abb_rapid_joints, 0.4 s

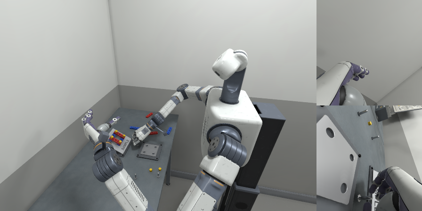R joints 63 53 -94 115 19 -31 14, 538 -120 22, 57 -6 -82, 29 95 13, 9, tips 18 30 107, 18 64 108, 6 43 74, -10 40 66, -22 39 60. L joints 29 39 1 114 97 -44 58, 542 188 426, 3 -99 13, -99 -5 -14, 96, tips 15 12 123, 21 -106 124, 4 -106 125, -13 -107 122, -28 -104 102. Torso joints 771. Camera 204 693 784, 19 -86 -48, -97 -22 0
T_ROB_R: MoveAbsJ [63.1,52.8,-93.5,114.5,19.4,-30.6,13.6], vmax, fine, tool0;
T_ROB_R: g_MoveTo 9.1;
T_ROB_R: Set_thumb [17.6,29.6,106.7];
T_ROB_R: Set_index [18.0,63.8,107.7];
T_ROB_R: Set_middle [5.9,43.5,73.9];
T_ROB_R: Set_ring [-10.0,39.9,66.1];
T_ROB_R: Set_little [-21.5,39.1,59.8];
T_ROB_L: MoveAbsJ [28.5,38.6,1.3,113.9,97.2,-44.2,57.7], vmax, fine, tool0;
T_ROB_L: g_MoveTo 96.0;
T_ROB_L: Set_thumb [15.0,12.0,123.1];
T_ROB_L: Set_index [21.1,-105.6,124.2];
T_ROB_L: Set_middle [4.0,-106.2,125.3];
T_ROB_L: Set_ring [-12.6,-106.9,121.5];
T_ROB_L: Set_little [-28.1,-104.4,102.2];
Set_torso [771.3];

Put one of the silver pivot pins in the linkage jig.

T_ROB_R: MoveAbsJ [62.1,52.6,-93.3,113.9,18.5,-30.2,13.9], vmax, fine, tool0;
T_ROB_R: g_MoveTo 7.7;
T_ROB_R: Set_thumb [17.6,32.0,106.7];
T_ROB_R: Set_index [17.9,61.3,107.7];
T_ROB_R: Set_middle [5.8,43.5,74.0];
T_ROB_R: Set_ring [-10.1,40.1,66.5];
T_ROB_R: Set_little [-21.3,39.1,59.2];
